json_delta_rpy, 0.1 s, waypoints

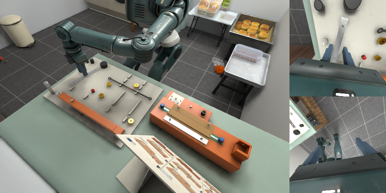R 357 -214 268, 0 0 -100, 0 -100 0, 110. L 523 109 44, 0 0 -100, -12 99 0, 32. Base. Camera 649 726 561, -41 -46 -79, -77 64 2

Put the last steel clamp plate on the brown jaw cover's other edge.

{"right": {"position": {"x": 0.1, "y": 0.0, "z": 0.0}}, "left": {"position": {"x": 1.7, "y": 0.3, "z": -19.2}, "rotation": {"roll": 0.0, "pitch": 0.5, "yaw": -0.1}}, "base": {"forward": -0.2, "left": 0.0, "turn_left": 0.0}}
